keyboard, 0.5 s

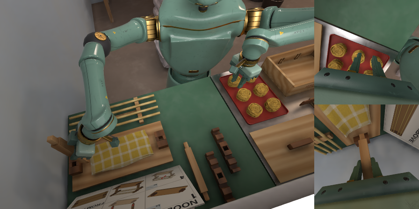R -330 557 174, -66 73 -19, 21 -5 -98, 25. L 299 613 483, -1 100 -2, -42 1 91, 30. Base. Camera 731, -7 84 53, 100 9 0

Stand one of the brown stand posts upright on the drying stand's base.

R> a22 f2 s7 i2 q3 j3 x25
